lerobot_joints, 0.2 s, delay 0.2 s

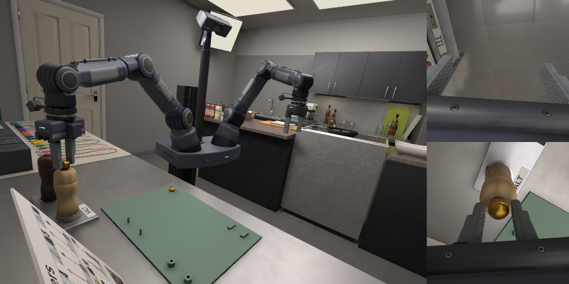R joints 63 32 4 52 -12 78 -101, 298 -716 1049, -1 0 -100, -66 75 0, 32. L joints -14 24 1 84 -20 78 20, 483 167 1139, 0 0 -100, 0 100 0, 110. Torso joints 573. Base. Camera 968 -784 1291, -71 66 -25, 65 75 11
{"right_j1.pos": 62.8, "right_j2.pos": 32.4, "right_j3.pos": 3.5, "right_j4.pos": 52.1, "right_j5.pos": -12.5, "right_j6.pos": 78.1, "right_j7.pos": -100.7, "right_grip.pos": 30, "left_j1.pos": -14.4, "left_j2.pos": 24.3, "left_j3.pos": 1.0, "left_j4.pos": 83.5, "left_j5.pos": -20.1, "left_j6.pos": 78.5, "left_j7.pos": 20.4, "left_grip.pos": 100, "t1.pos": 573.3, "forward.pos": 0.0, "left.pos": 0.0, "turn_left.pos": 0.0}

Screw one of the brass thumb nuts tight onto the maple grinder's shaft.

{"right_j1.pos": 67.2, "right_j2.pos": 32.7, "right_j3.pos": 12.1, "right_j4.pos": 52.2, "right_j5.pos": -17.7, "right_j6.pos": 78.7, "right_j7.pos": -151.0, "right_grip.pos": 30, "left_j1.pos": -14.4, "left_j2.pos": 24.3, "left_j3.pos": 1.0, "left_j4.pos": 83.5, "left_j5.pos": -20.1, "left_j6.pos": 78.5, "left_j7.pos": 20.4, "left_grip.pos": 100, "t1.pos": 573.3, "forward.pos": 0.0, "left.pos": -0.1, "turn_left.pos": 0.0}
